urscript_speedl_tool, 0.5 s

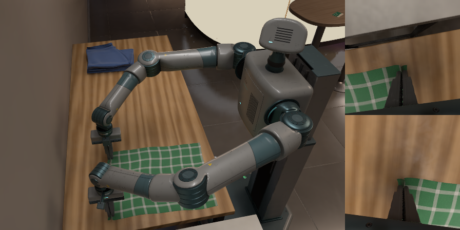R -291 1159 947, 0 100 0, 99 0 17, 3. L -245 1159 651, -1 100 0, -99 -1 -17, 3. Base. Camera 1972, 0 68 73, 100 0 0

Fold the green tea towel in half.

speedl(in_tool([0.001, 0.005, 0.000, 0.00, 0.00, 0.00]), a=5) # right
rq_move(245) # right
speedl(in_tool([0.001, -0.004, 0.000, 0.00, 0.00, 0.00]), a=5) # left
rq_move(244) # left
set_base([0.000, 0.000, 0.000])
